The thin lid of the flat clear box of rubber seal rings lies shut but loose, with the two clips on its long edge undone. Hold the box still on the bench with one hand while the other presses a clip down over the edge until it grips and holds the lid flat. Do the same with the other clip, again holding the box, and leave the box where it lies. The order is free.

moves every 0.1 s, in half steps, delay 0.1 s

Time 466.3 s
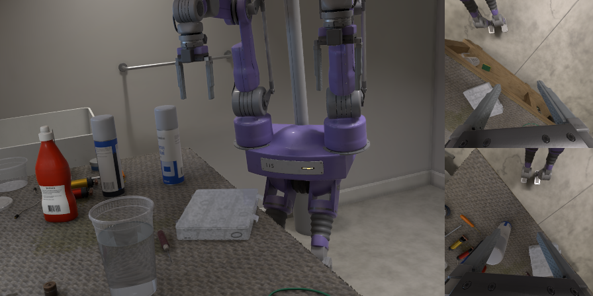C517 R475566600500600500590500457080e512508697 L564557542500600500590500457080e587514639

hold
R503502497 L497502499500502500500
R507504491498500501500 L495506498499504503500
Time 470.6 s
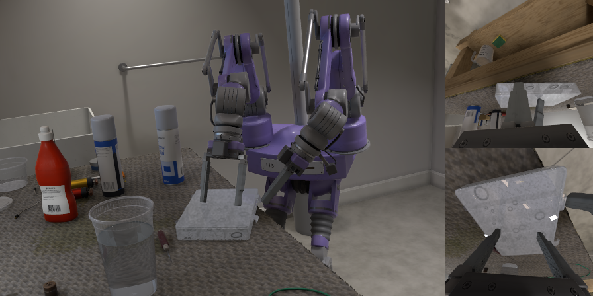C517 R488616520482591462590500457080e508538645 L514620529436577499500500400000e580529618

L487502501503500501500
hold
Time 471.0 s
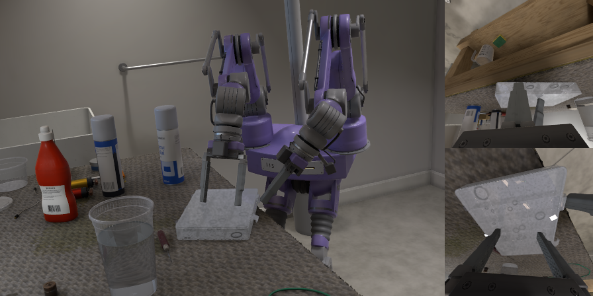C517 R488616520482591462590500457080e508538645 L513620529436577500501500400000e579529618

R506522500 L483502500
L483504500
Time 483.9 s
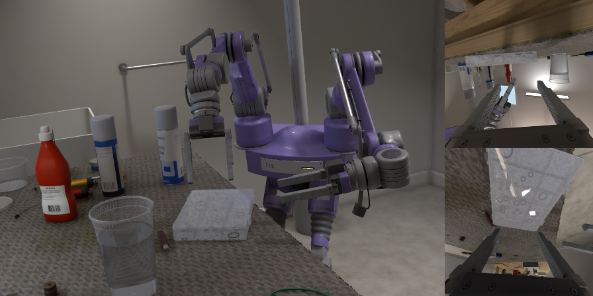C517 R484598512500584446600499499080e503536647 L522604504401514504496500400080e589554596

hold
R500504500
L500502500
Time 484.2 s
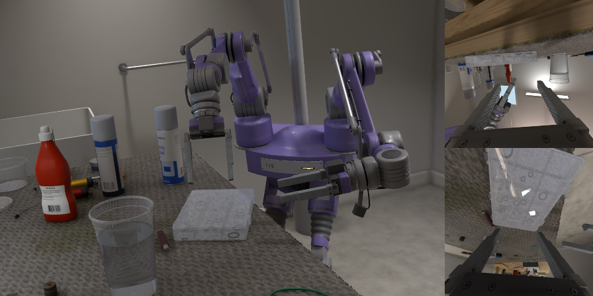C517 R484598512500584446600499499080e503536647 L522604504401514504496500400080e589554596

hold
hold
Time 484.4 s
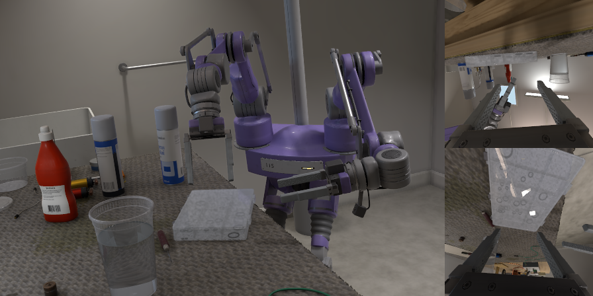C517 R484599512500584446600499499080e503536647 L522604504401514504496500400080e589554596

hold
hold
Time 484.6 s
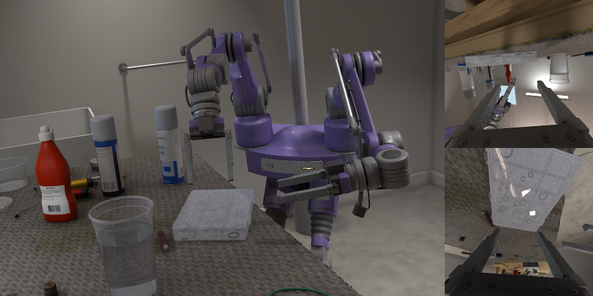C517 R484599512500584446600499499080e503536647 L522604504401514504496500400080e589554596

hold
hold
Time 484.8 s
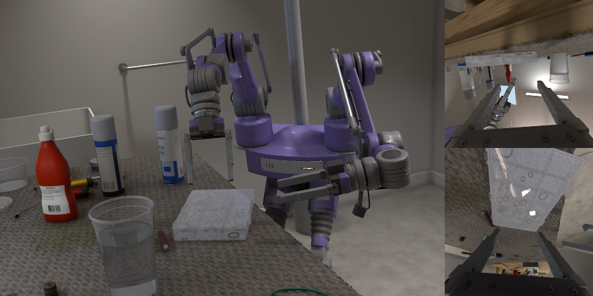C517 R484599512500584446600499499080e503536647 L522604504401514504496500400080e589554596

hold
hold
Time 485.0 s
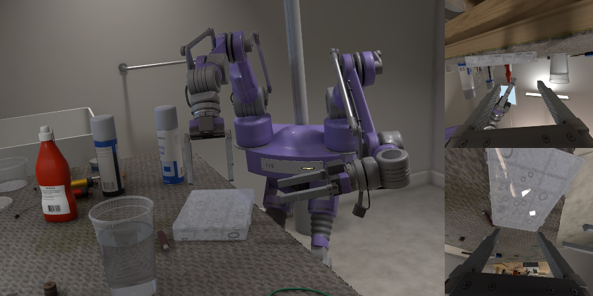C517 R484599512500584446600499499080e503536647 L522604504401514504496500400080e589554596

done
